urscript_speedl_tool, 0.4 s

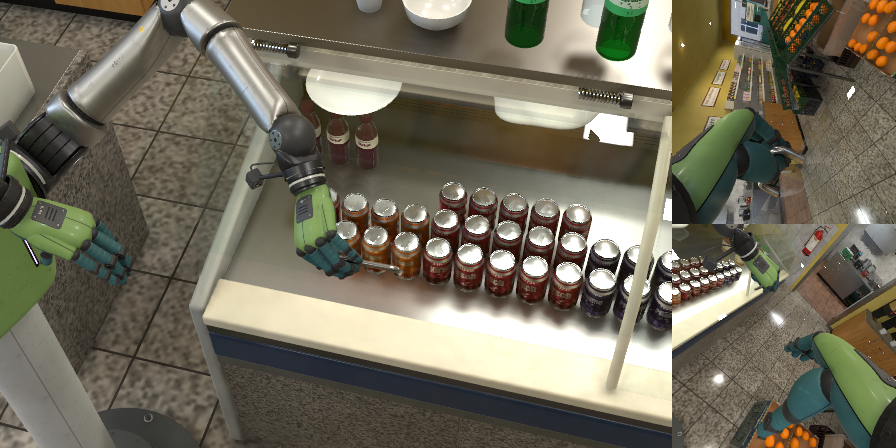R -413 1045 787, 0 100 0, 99 0 -10, 96, tips 15 -12 123, 21 106 124, 4 106 125, -13 107 122, -28 104 102. L -58 1194 863, 56 78 -29, 27 16 95, 0, tips 13 -47 122, 21 -48 125, 4 -48 124, -12 -51 121, -27 -49 110. Camera 2437, -4 78 62, 100 6 0

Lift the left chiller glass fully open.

speedl(in_tool([0.000, 0.000, 0.000, 0.00, 0.00, 0.00]), a=5) # right
rq_move(0) # right
set_thumb([0.000, 0.000, 0.000]) # right
set_index([0.000, 0.000, 0.000]) # right
set_middle([0.000, 0.000, 0.000]) # right
set_ring([0.000, 0.000, 0.000]) # right
set_little([0.000, 0.000, 0.000]) # right
speedl(in_tool([-0.125, 0.025, -0.157, 0.01, -0.36, 0.00]), a=5) # left
rq_move(255) # left
set_thumb([-0.005, 0.023, 0.021]) # left
set_index([0.001, -0.011, 0.009]) # left
set_middle([0.000, -0.003, 0.004]) # left
set_ring([0.000, 0.000, 0.000]) # left
set_little([0.000, 0.000, 0.000]) # left
